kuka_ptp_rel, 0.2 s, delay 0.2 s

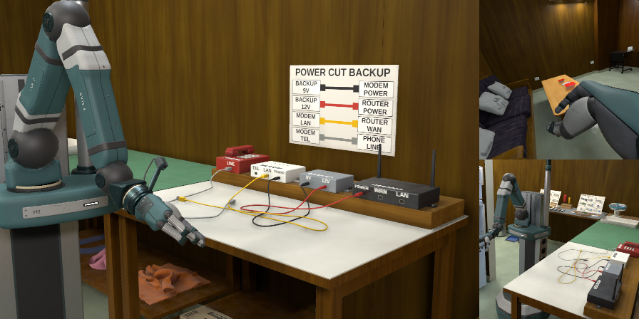R joints -15 26 136 -48 62, 574 173 120, 46 67 -58, 86 -51 9, 12, tips 15 28 124, 15 66 126, 6 43 74. Torso joints 575. Base. Camera 1454 -328 453, -81 55 -17, 56 83 -1

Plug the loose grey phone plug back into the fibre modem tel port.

PTP_REL {A1 -5.86, A2 -0.77, A3 2.61, A4 -1.64, A5 0.27}
GRIP(11.5)
